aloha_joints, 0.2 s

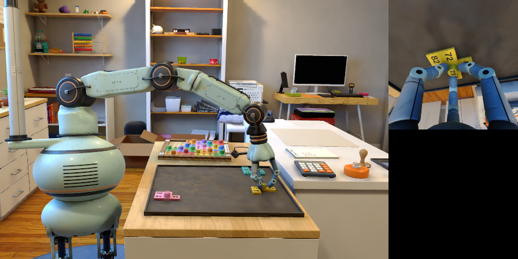R joints 124 79 42 11 56 -66, -456 -611 752, -9 -14 -99, 46 -88 8, 23, tips 0 -20 147, 17 10 147, -17 10 147. Torso joints 190. Base. Camera -1521 -6 1197, 93 -30 -21, -30 -95 2
[2.157, 1.374, 0.731, 0.187, 0.979, -1.151, 0.16, 0.000, -0.020, 0.147, 0.017, 0.010, 0.147, -0.017, 0.010, 0.147, 0.190, 0.000, 0.000, 0.000]

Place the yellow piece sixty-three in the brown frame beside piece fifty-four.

[2.158, 1.373, 0.732, 0.187, 0.978, -1.152, 0.03, 0.000, -0.014, 0.147, 0.012, 0.007, 0.146, -0.012, 0.007, 0.147, 0.191, 0.000, 0.000, 0.000]
